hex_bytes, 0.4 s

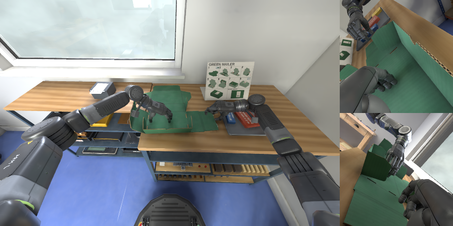R 231 493 425, -50 86 8, -86 -50 12, 39, tips 15 9 113, 15 82 113, 6 43 75, -10 41 66, -21 39 60. L -55 504 407, 1 100 6, -100 1 0, 90, tips 17 8 124, 21 -98 125, 4 -97 125, -12 -99 122, -28 -99 105. Base. Head 0 42. Camera 520, 0 73 68, 100 0 0

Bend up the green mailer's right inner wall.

80D8BC71F6648177F8A2380680F7FE800800800800800800800800800800800800800800800800800800175800800800800800800800800800800800800800800800800800800800800
